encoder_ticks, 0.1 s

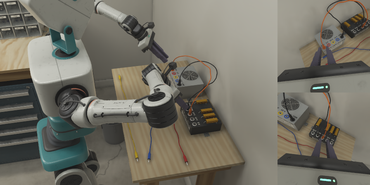R joints 119 42 -118 125 -114 69 78, 506 -172 124, 58 -3 -81, 13 -98 14, 20. L joints 112 52 -110 116 -108 49 38, 564 147 160, 61 -31 -73, -54 -83 -10, 20. Torso joints 387. Base. Camera 20 -934 954, 26 71 -65, 94 -35 -1
3401,2530,710,3474,747,2837,2938,20,3327,2643,799,3363,815,2604,2481,20,387,0,0,2048

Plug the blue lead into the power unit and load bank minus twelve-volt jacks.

3420,2534,714,3440,861,2845,2793,20,3338,2640,801,3323,929,2614,2313,20,387,0,0,2048
